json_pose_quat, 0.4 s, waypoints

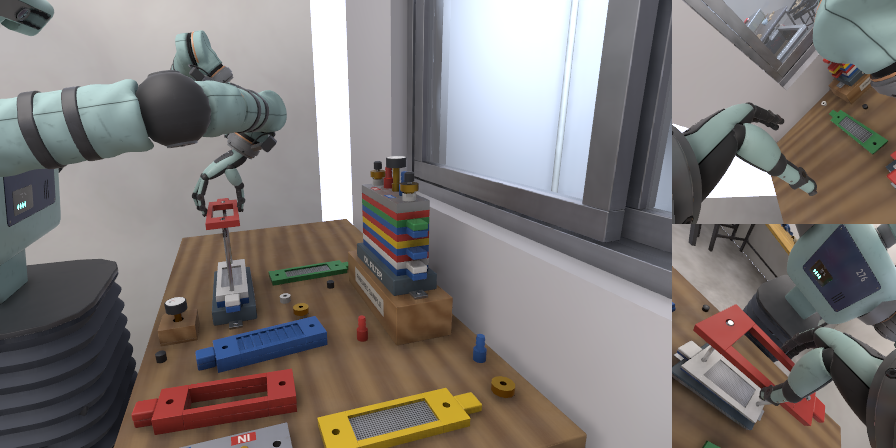R 421 8 994, 0 0 -100, -100 0 0, 53, tips 13 7 105, 20 73 105, 6 73 105. L 495 169 1126, 0 0 -100, -100 0 0, 81, tips 13 10 103, 18 -89 104, 3 -90 105. Base. Camera 450 -800 1180, 23 93 -28, 97 -25 -5
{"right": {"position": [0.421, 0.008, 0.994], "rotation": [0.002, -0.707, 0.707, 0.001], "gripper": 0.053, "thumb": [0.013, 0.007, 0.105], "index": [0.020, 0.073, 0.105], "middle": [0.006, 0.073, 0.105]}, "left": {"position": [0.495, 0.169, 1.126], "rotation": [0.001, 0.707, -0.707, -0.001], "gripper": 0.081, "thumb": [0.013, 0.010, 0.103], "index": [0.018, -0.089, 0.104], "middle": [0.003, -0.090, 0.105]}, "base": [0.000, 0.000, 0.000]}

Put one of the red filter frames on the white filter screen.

{"right": {"position": [0.420, 0.008, 0.958], "gripper": 0.037, "thumb": [0.015, 0.035, 0.099], "index": [0.019, 0.059, 0.104], "middle": [0.005, 0.060, 0.103]}, "left": {"position": [0.496, 0.169, 1.126], "rotation": [0.000, 0.707, -0.707, -0.001]}}
